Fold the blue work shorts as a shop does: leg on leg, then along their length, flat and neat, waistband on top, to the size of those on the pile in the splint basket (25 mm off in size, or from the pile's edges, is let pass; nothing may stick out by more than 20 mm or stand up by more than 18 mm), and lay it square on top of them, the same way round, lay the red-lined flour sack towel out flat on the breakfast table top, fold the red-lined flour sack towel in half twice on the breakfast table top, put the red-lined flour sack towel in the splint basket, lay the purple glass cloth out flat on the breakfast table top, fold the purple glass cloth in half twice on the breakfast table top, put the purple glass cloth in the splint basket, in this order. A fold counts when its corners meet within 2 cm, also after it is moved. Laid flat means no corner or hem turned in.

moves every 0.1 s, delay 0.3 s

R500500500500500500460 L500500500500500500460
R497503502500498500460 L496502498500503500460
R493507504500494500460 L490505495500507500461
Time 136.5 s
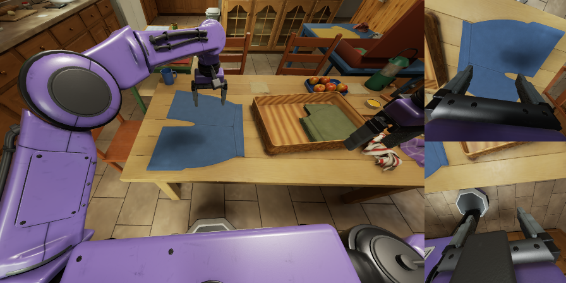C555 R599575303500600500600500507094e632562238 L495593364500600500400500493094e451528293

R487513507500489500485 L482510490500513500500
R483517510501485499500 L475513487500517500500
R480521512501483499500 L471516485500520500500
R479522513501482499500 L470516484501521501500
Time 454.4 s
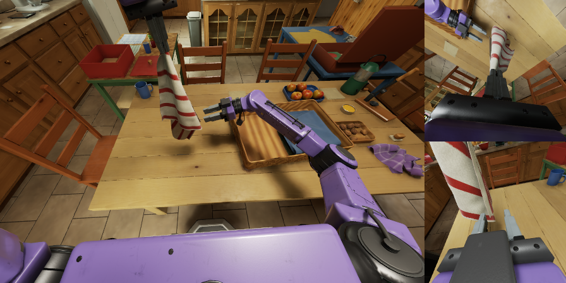C555 R489611365405531493493500600040e592598302 L468537348498597526413511453002e430503262

hold
hold
hold
hold
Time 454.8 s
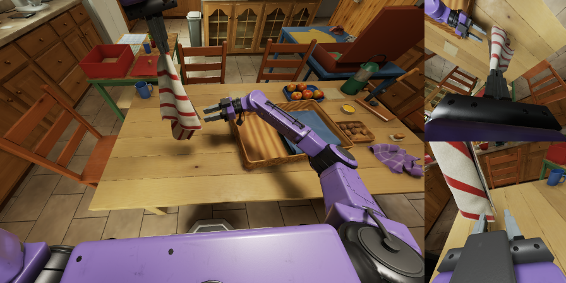C555 R489611365405531493493500600040e592598302 L468537348498597526413511453002e430503262

hold
hold
hold
hold
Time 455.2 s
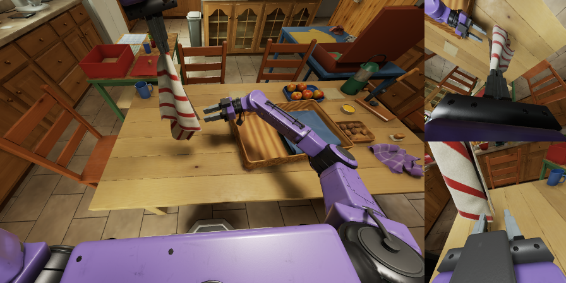C555 R489611365405531493493500600040e592598302 L468537348498597526413511453002e430503262

hold
hold
hold
hold
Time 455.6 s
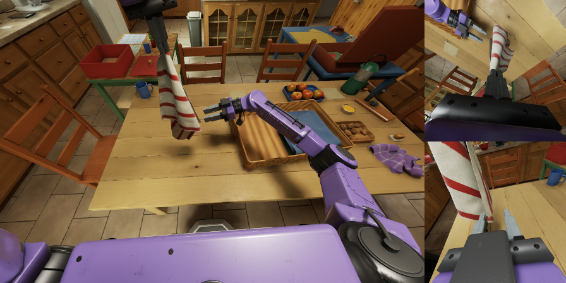C555 R489611365405531493493500600040e592598302 L468537348498597526413511453002e430503262

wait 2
R497500498
R493500496
R489502496
R487503497
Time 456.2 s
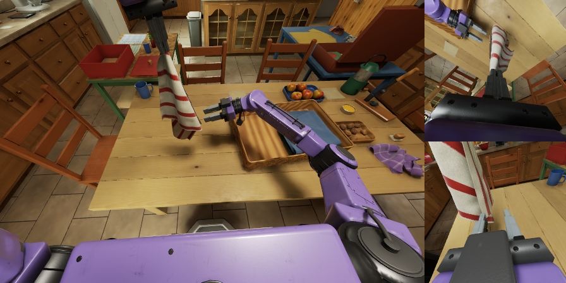C555 R489611365405531493493500600040e592598302 L468537348498597526413511453002e430503262

R485505498
R485505498
R486504499
R488504499
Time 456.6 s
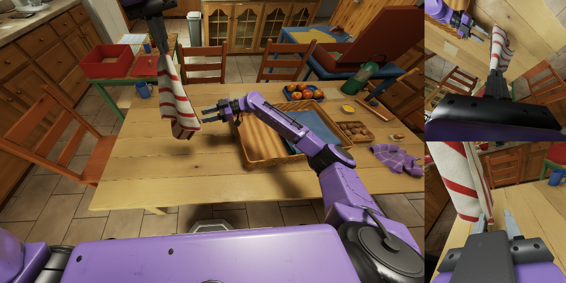C555 R486612364405531493493500600040e591598303 L468537348498597526413511453002e430503262

R489503499
R490503499
R493502500
hold
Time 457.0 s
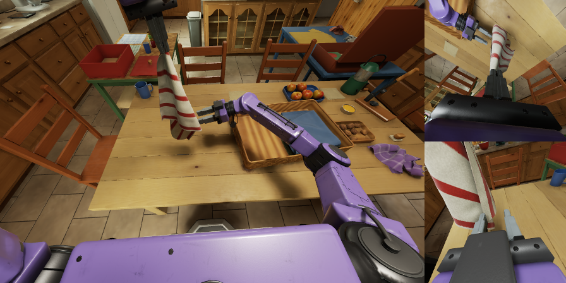C555 R481613363405531493493500600040e588599304 L468537348498597526413511453002e430503262

hold
hold
hold
hold
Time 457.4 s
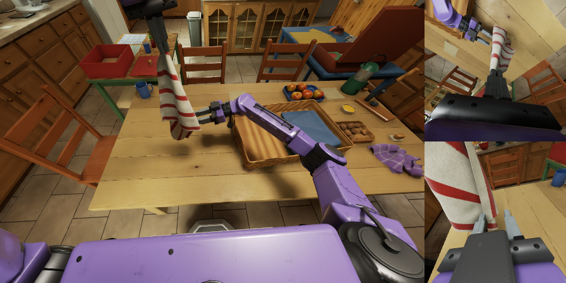C555 R478614363405531493493500600040e586599304 L468537348498597526413511453002e430503262

hold
hold
hold
hold
